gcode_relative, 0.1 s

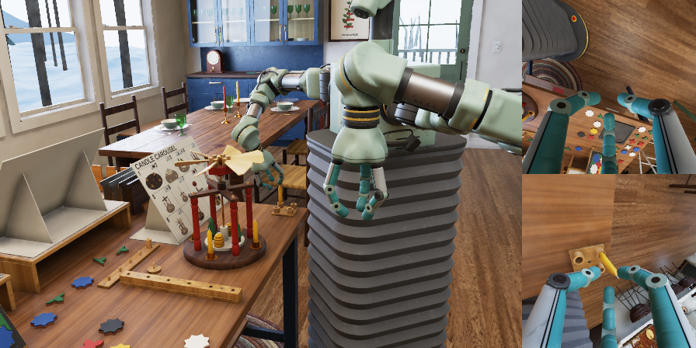R 180 -446 116, -48 -21 -85, -79 -34 52, 30, tips 0 -23 147, 20 12 147, -20 11 147. L 327 442 359, 1 0 -100, -27 96 -1, 30, tips 0 23 147, 20 -11 146, -20 -11 147. Base. Camera 716 1132 672, -28 -91 -30, -95 31 -3

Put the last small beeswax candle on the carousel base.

T1 G91 G1 X-0.5 Y-0.1 Z-0.7 A0.0 B0.0 C0.0 S29.6
T2 G91 G1 X0.0 Y0.0 Z0.0 A0.0 B0.0 C0.0 S30.5
